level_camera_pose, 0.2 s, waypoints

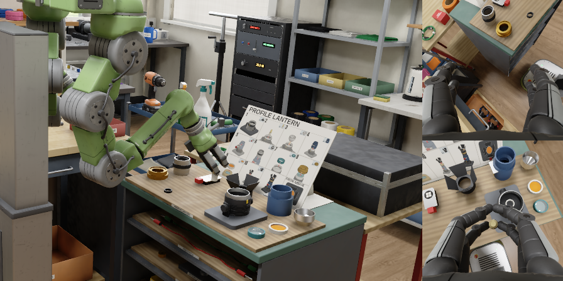R 71 577 1690, 52 82 24, 41 1 -91, 0, tips 18 -6 146, 18 7 146, -18 15 146, -18 -13 147. L -387 543 2026, 63 77 7, -16 22 -96, 126, tips 18 74 147, 18 -74 147, -18 -74 147, -18 74 147. Base. Camera 744, 2 28 96, 100 -8 0
R518644672552582524541501409000t500500500i500500500m500500500r500500500 L403636757563577507484522404126t500500500i500500500m500500500r500500500 B500500500

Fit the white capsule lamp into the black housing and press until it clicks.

R528646662559579516526501403000t500503499i500496499m500495499r500505498 B499500500
